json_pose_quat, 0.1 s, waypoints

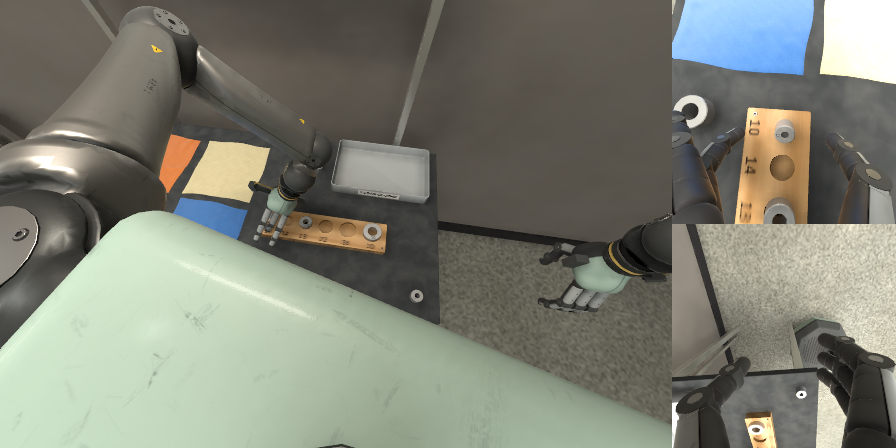R 416 -361 193, -1 0 -100, -97 -24 1, 77, tips 0 -48 145, 23 46 147, 0 47 147, -23 46 147. L 376 350 65, -14 46 -88, 97 24 -3, 94, tips 0 59 146, 23 -103 129, 0 -53 147, -23 -103 129. Base. Camera 113 24 737, 41 18 -90, 39 -92 0
{"right": {"position": [0.416, -0.361, 0.193], "rotation": [0.001, 0.787, -0.617, -0.004], "gripper": 0.077, "thumb": [0.000, -0.048, 0.145], "index": [0.023, 0.046, 0.147], "middle": [0.000, 0.047, 0.147], "ring": [-0.023, 0.046, 0.147]}, "left": {"position": [0.376, 0.350, 0.065], "rotation": [0.205, -0.600, -0.760, -0.143], "gripper": 0.094, "thumb": [0.000, 0.059, 0.146], "index": [0.023, -0.103, 0.129], "middle": [0.000, -0.053, 0.147], "ring": [-0.023, -0.103, 0.129]}, "base": [0.000, 0.000, 0.000]}

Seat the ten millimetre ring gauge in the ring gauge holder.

{"right": {"thumb": [0.000, -0.047, 0.145], "index": [0.023, 0.048, 0.146], "middle": [0.000, 0.046, 0.147]}, "left": {"position": [0.376, 0.351, 0.058], "rotation": [0.202, -0.602, -0.760, -0.139], "gripper": 0.073, "thumb": [0.000, 0.050, 0.145], "index": [0.023, -0.102, 0.129], "middle": [0.000, -0.038, 0.147]}}
